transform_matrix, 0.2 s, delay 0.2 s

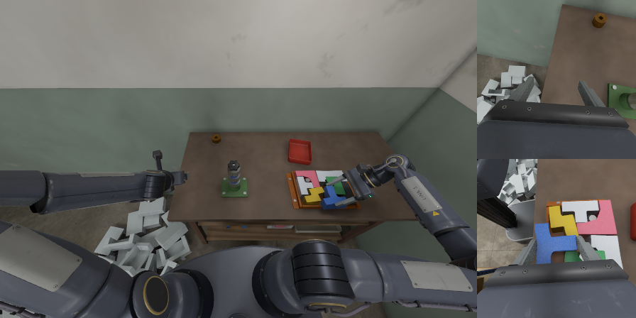R 305 -452 77, 7 63 -78, 99 -10 0, 80. L 472 178 117, 64 -3 -77, -5 -100 0, 90. Camera 47 -14 700, 63 -10 -77, -17 -99 0
right matrix: 0.080 0.994 0.068 0.305 0.773 -0.105 0.626 -0.452 0.629 0.002 -0.777 0.077; gripper: 0.080
left matrix: 0.766 -0.049 0.641 0.472 -0.036 -0.999 -0.034 0.178 0.642 0.003 -0.766 0.117; gripper: 0.090

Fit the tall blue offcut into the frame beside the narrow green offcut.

right matrix: 0.080 0.994 0.068 0.302 0.773 -0.105 0.625 -0.454 0.629 0.003 -0.778 0.076; gripper: 0.079
left matrix: 0.766 -0.049 0.641 0.472 -0.035 -0.999 -0.034 0.178 0.642 0.004 -0.767 0.117
